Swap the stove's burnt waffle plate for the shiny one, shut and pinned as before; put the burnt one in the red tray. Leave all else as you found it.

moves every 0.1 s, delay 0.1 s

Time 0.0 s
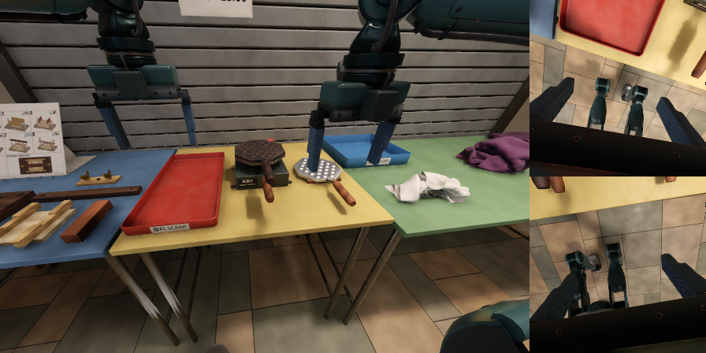C532 R535537319500600500597500523110e602495285 L451532329500600500597500523110e412490266 E487532

hold
R500498500 L500498500
R500494500e500494500 L500494500e500494500
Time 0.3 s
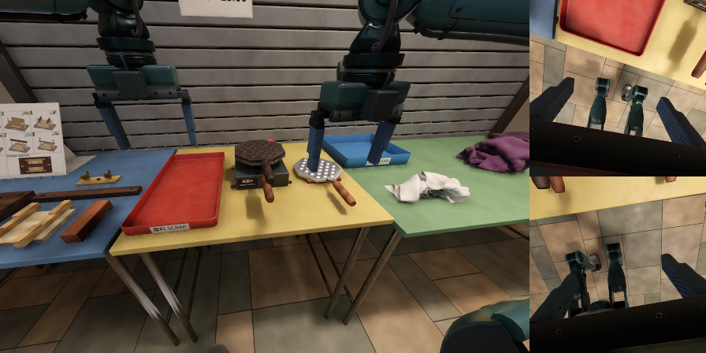C532 R535537319500600500597500523110e602495285 L451532329500600500597500523110e412490266 E487532

R500489500e500488500 L500489500e500488500
R500484500e500483500 L500484500e500483500
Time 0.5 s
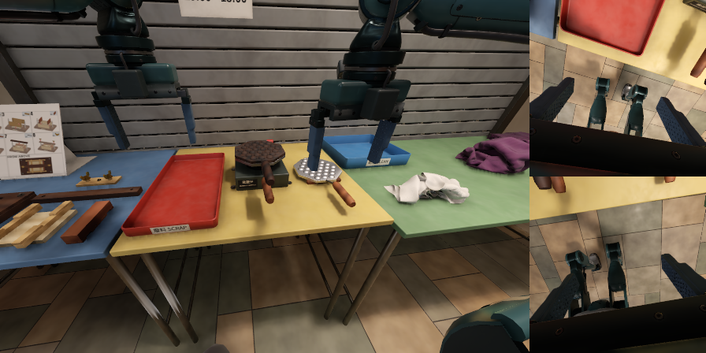C532 R535537319500600500597500523110e602495285 L451532329500600500597500523110e412490266 E487532

R500479500e500481500 L500479500e500481500
R500475500e499479500 L500474500e502479500
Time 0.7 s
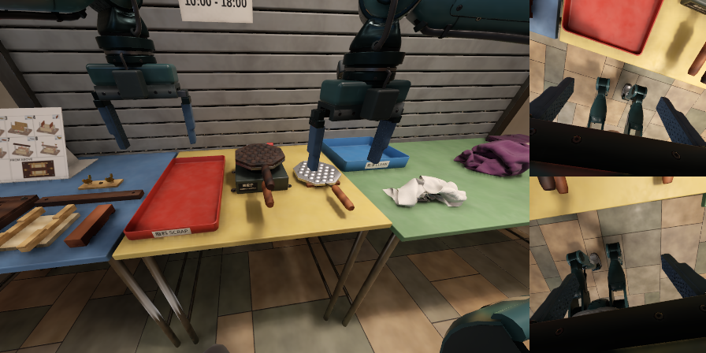C532 R535536319500600500597500523110e602495285 L451531329500600500597500523110e413490266 E487532

R500477500e499479500 L500477500e501480500
R500480500e500480500 L500481500e500480500
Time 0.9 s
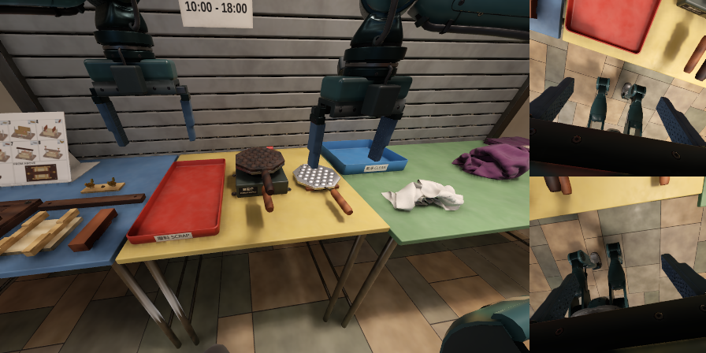C532 R535535319500600500597500523110e601495285 L451530329500600500597500523110e413490266 E487532

R500481500e500480500 L500482500e500480500
R500480500e500480500 L500480500e500480500
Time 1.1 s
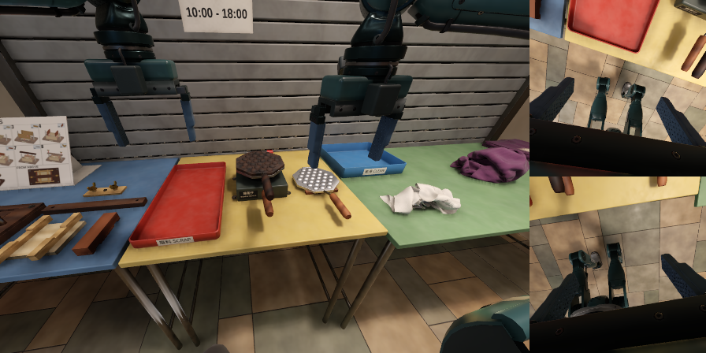C532 R535535319500600500597500523110e601495285 L451530329500600500597500523110e413490266 E487532

R500480500e500480500 L500479500e500480500
R500481500e500480500 L500481500e500480500
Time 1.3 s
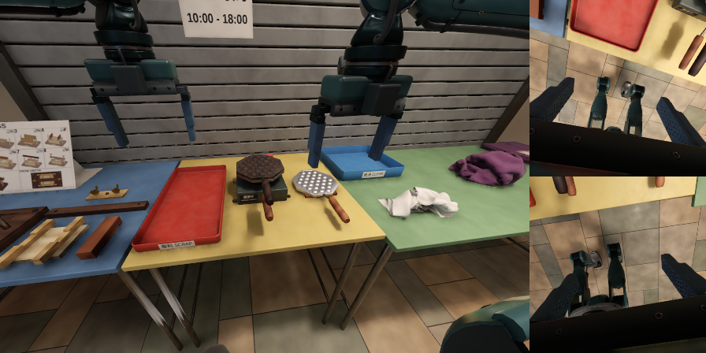C532 R535535319500600500597500523110e601495285 L451530329500600500597500523110e413490266 E487532

R500481500e500480500 L500481500e500480500
R500480500e500480500 L500479500e500480500
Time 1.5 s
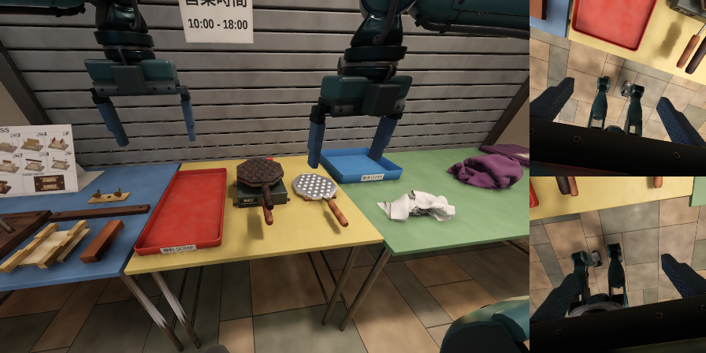C532 R535535319500600500597500523110e601495285 L451530329500600500597500523110e413490266 E487532

R500479500e500480500 L500479500e500480500
R500480500e500480500 L500480500e500480500
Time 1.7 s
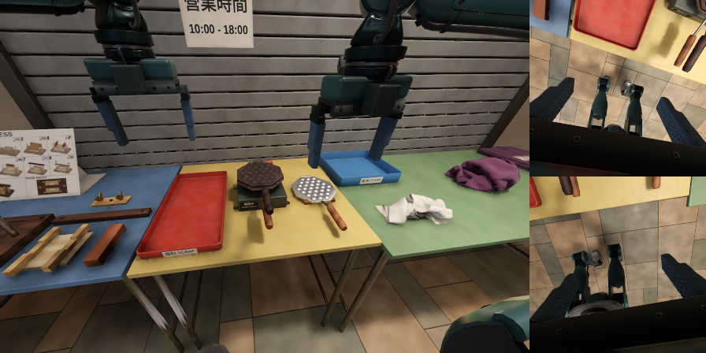C532 R535535319500600500597500523110e601495285 L451530329500600500597500523110e413490266 E487532

R500481500e500480500 L500481500e500480500
R500482500e500481500 L500482500e499480500
